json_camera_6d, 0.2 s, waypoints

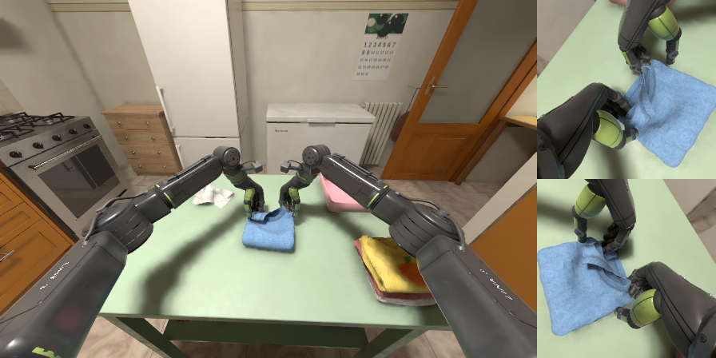R 76 117 631, 2 99 13, -54 -10 83, 30, tips 15 24 124, 21 70 125, 3 70 125, -13 66 122, -29 71 109. L -51 119 633, 1 99 13, -56 11 -82, 30, tips 15 -24 124, 21 -70 126, 4 -69 125, -13 -69 122, -28 -72 109. Base. Camera 1309, 0 -81 -58
{"right": {"position": [0.076, 0.117, 0.631], "rotation": [-0.838, 0.091, -0.537, -0.544, -0.097, 0.833], "gripper": 0.030, "thumb": [0.015, 0.024, 0.124], "index": [0.021, 0.070, 0.125], "middle": [0.003, 0.070, 0.125], "ring": [-0.013, 0.066, 0.122], "little": [-0.029, 0.071, 0.109]}, "left": {"position": [-0.051, 0.119, 0.633], "rotation": [0.826, 0.061, -0.561, -0.564, 0.110, -0.819], "gripper": 0.030, "thumb": [0.015, -0.024, 0.124], "index": [0.021, -0.070, 0.126], "middle": [0.004, -0.069, 0.125], "ring": [-0.013, -0.069, 0.122], "little": [-0.028, -0.072, 0.109]}, "base": [0.000, 0.000, 0.000]}

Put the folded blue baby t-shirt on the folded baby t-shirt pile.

{"right": {"position": [0.076, 0.113, 0.636], "rotation": [-0.836, 0.083, -0.542, -0.548, -0.095, 0.831], "gripper": 0.036, "thumb": [0.015, 0.022, 0.125], "index": [0.021, 0.072, 0.125], "middle": [0.004, 0.072, 0.125], "ring": [-0.012, 0.071, 0.121], "little": [-0.028, 0.074, 0.109]}, "left": {"position": [-0.051, 0.115, 0.639], "rotation": [0.826, 0.054, -0.561, -0.564, 0.098, -0.820], "gripper": 0.036, "thumb": [0.015, -0.022, 0.124], "index": [0.021, -0.072, 0.125], "middle": [0.004, -0.072, 0.125], "ring": [-0.013, -0.072, 0.121], "little": [-0.028, -0.074, 0.109]}, "base": [0.000, 0.000, 0.000]}
